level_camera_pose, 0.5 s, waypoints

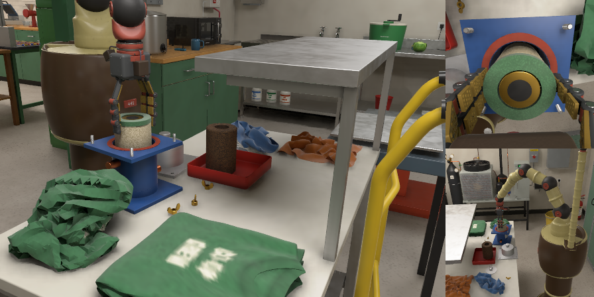R -222 287 1003, 0 100 1, -58 0 -81, 93. Camera 483, 1 33 94, 100 -3 0
R444572501500600501442500419093

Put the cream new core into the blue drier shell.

R444579501500600501442500419108
